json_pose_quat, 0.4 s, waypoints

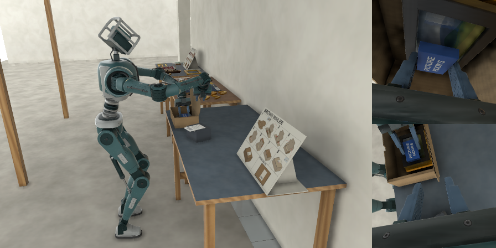R 546 -192 1042, -1 65 -76, 100 0 -1, 34. L 467 3 874, 4 -52 -85, 100 6 1, 49. Base. Camera 195 -2062 1567, 13 93 -34, 99 -14 -2
{"right": {"position": [0.546, -0.192, 1.042], "rotation": [0.248, -0.665, -0.661, -0.243], "gripper": 0.034}, "left": {"position": [0.467, 0.003, 0.874], "rotation": [0.202, 0.661, 0.699, -0.183], "gripper": 0.049}, "base": [0.000, 0.000, 0.000]}

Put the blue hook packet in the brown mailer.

{"right": {"position": [0.546, -0.192, 1.041], "rotation": [0.249, -0.665, -0.661, -0.242]}, "left": {"position": [0.466, 0.004, 0.869], "rotation": [0.193, 0.664, 0.699, -0.182], "gripper": 0.067}}
